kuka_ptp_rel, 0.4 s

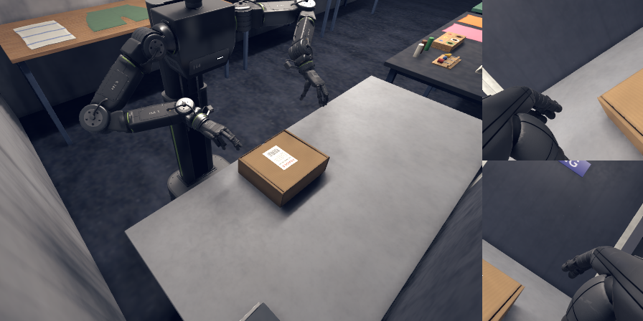R joints 4 58 -39 141 -23 -55 81, 449 -172 177, 61 19 -77, 79 0 62, 81, tips 13 -11 103, 20 89 104, 6 90 105, -9 33 56, -18 33 50. L joints 90 76 -105 133 34 -49 82, 480 228 202, 20 -21 -96, -98 0 -21, 81, tips 13 10 103, 17 -90 104, 3 -89 105, -11 -90 102, -23 -86 87. Torso joints 757. Base. Camera 965 -602 796, -51 48 -71, 67 74 1

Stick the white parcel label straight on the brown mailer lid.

END
